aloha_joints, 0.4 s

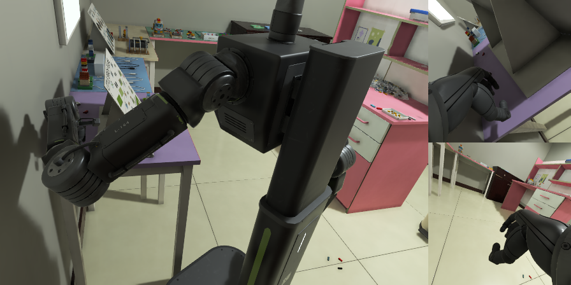R joints -41 0 3 51 45 50 16, 50 -318 500, 46 -11 -88, 43 -84 32, 16, tips 13 19 90, 14 59 92, 5 37 62, -8 34 55, -18 32 50. L joints 14 54 -20 101 65 -57 -10, 495 305 814, -3 -6 -100, -87 49 0, 16, tips 14 -19 90, 14 -60 92, 5 -37 62, -8 -34 56, -18 -33 50. Torso joints 704. Base. Camera -324 613 1361, 56 -65 -51, -70 -71 13
[0.237, 0.946, -0.348, 1.765, 1.133, -1.003, -0.175, 0.20, 0.014, -0.019, 0.090, 0.014, -0.060, 0.092, 0.005, -0.037, 0.062, -0.008, -0.034, 0.056, -0.018, -0.033, 0.050, -0.708, 0.001, 0.059, 0.895, 0.792, 0.870, 0.285, 0.20, 0.013, 0.019, 0.090, 0.014, 0.059, 0.092, 0.005, 0.037, 0.062, -0.008, 0.034, 0.055, -0.018, 0.032, 0.050, 0.704, 0.000, 0.000, 0.000]

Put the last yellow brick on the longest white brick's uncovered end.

[0.533, 0.705, -0.436, 1.557, 0.811, -1.128, 0.191, 0.21, 0.014, -0.019, 0.090, 0.014, -0.060, 0.091, 0.005, -0.037, 0.062, -0.008, -0.034, 0.056, -0.018, -0.033, 0.051, -0.707, 0.001, 0.059, 0.893, 0.791, 0.871, 0.285, 0.21, 0.013, 0.018, 0.091, 0.014, 0.060, 0.092, 0.005, 0.037, 0.061, -0.008, 0.034, 0.055, -0.017, 0.032, 0.049, 0.704, 0.000, 0.000, 0.000]
